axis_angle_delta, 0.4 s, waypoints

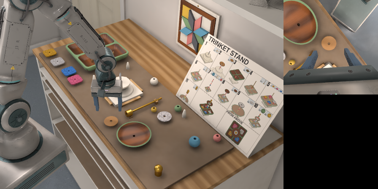R 391 -114 89, 1 0 -100, -62 78 0, 76. Base. Camera -283 -845 995, 58 49 -65, 64 -77 0

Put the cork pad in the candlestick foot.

position: 0.1 -0.9 -0.8; rotation: 0.00 0.00 1.00 1.0
base: 0.0 0.0 0.0
